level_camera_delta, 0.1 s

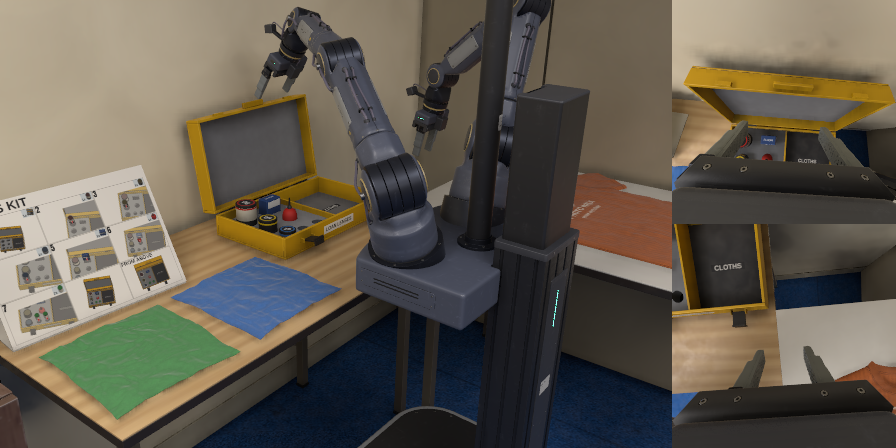R 252 569 1941, -18 97 15, 63 0 78, 55. L -172 398 1927, -41 85 34, 63 0 78, 101. Base. Camera 778, 0 38 92, 100 0 0

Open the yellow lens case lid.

R498502503500500500500 L497504504499500500500 B534494500
